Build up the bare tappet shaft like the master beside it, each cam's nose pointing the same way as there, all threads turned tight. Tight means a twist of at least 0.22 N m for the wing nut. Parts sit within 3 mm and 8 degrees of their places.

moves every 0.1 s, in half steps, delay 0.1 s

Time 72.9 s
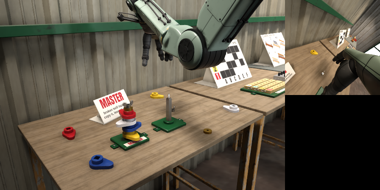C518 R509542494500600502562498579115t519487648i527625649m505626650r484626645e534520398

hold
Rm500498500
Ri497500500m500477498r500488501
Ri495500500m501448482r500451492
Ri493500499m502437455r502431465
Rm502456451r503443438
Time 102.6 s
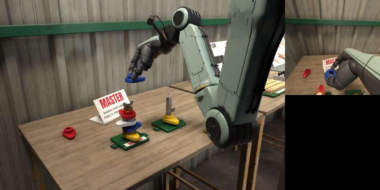C518 R492548459448584484467498594017t520531649i521580650m508554576r487551567e551564382

R582512553500486498500
R593520554500484498500
R596530552502486500500
R598536547502490500500
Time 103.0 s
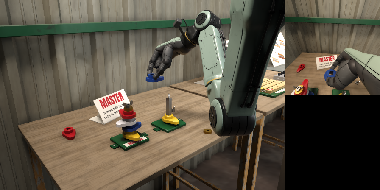C518 R509551469450584478457498590017t520531649i521580650m508554576r487551567e554563390

R591540538500494498500
R582542531500496498500
R565536521
R544526513
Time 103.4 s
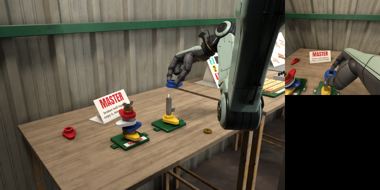C518 R529561477450583476453497588017t520531649i521580650m508554576r487551567e560561394

R523514508
hold
hold
hold
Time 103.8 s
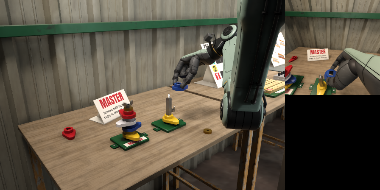C518 R533563478451584476453497588017t520531649i521580650m508554576r487551567e562561395

hold
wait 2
R485498490500498498500
R467498477502498498500
R456500471504498496500
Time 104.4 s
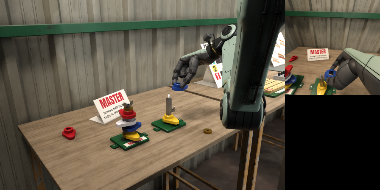C518 R532563478452584476452498588017t520531649i521580650m508554576r487551567e561561394

R454504471504498496500
R470512481
R487520491502500500500
R498522498
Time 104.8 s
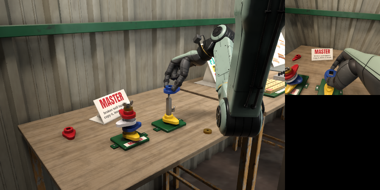C518 R523565472454586477451497587017t520531649i521580650m508554576r487551567e558563388

R500524498
R500524500
R500522500
R500512500
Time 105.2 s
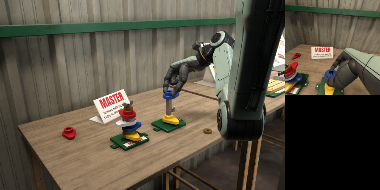C518 R523570472454586478451497587017t520531649i521580650m508554576r487551567e557564385

hold
hold
hold
R500520498
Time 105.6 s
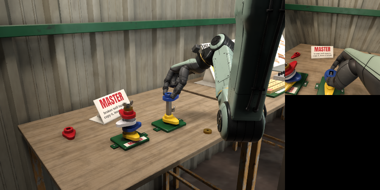C518 R523572472454586478451496587016t520532649i521581651m508554576r487551567e557564384

R500542498
R500554498
R502560498
R502552498
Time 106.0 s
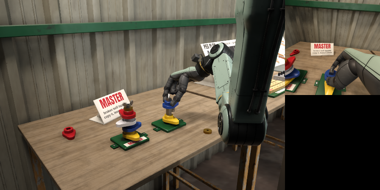C518 R523581472454586478451496587016t520532649i521581651m508554576r487551567e557565381

R500538498
R500520498
hold
hold
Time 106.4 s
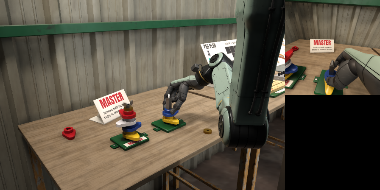C518 R523588472454586478451496587016t520532649i521581651m508554576r487551567e557565378

hold
R502500498498500500500t501508498i501490497
Rt501500500i500500501
R502500500498500502500t500499500i500501500
Rt500499500
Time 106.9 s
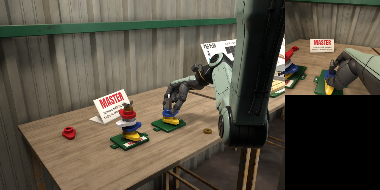C518 R523588472454586477451497587018t520532649i520583651m508554576r487551567e557565378

R500500500498500502500t500499500i500500499
R500500500498500502500t500498500
R500496500498500502500t500495500i500504500m500500501r500500501
R502488500498502502500t500492500i499508499m500499506r500498506
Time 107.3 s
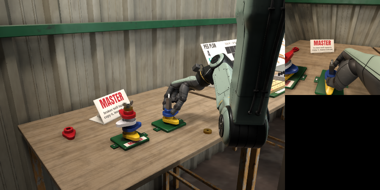C518 R523588472452584476451497587020t520530649i520584651m508554576r487551567e557565379

R510478497498508502500m500500507r500497508
R519470494500516502500i499503499m500500507r500497508
R538470498500530500500i500499500m500500507r500499506
R559476507498544500500t499500500m500499506r500500504
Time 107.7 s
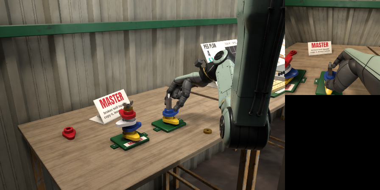C518 R526583471449584481460497592030t520523649i519591650m508553584r487548576e557565377

R576486516498554502500
R585494521500560502500
R587500523500562502500
R587504524500562502500
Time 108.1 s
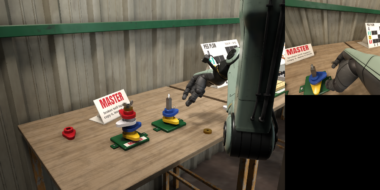C518 R543580476444583503502498600029t519523649i520590650m508552589r487548579e556566368

R587508526500562500500
R588510528500562500500
R588510528502564500500
R588514528502564500500
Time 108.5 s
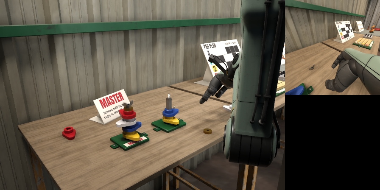C518 R563581483450582528547498588029t519523649i520590650m508552589r487548579e554566362

R586516529502564500500
R584516529502564500500
R584518529500564498500
R584522529500562498500
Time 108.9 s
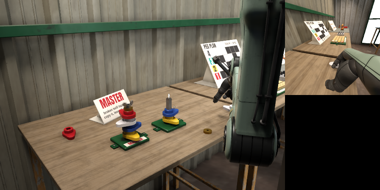C518 R586585491471581551586499550029t519523649i520590650m508552589r487548579e554566364

R575524526502558498500
R567526521502554498500
R549524511502540498500
R530522501500526498500
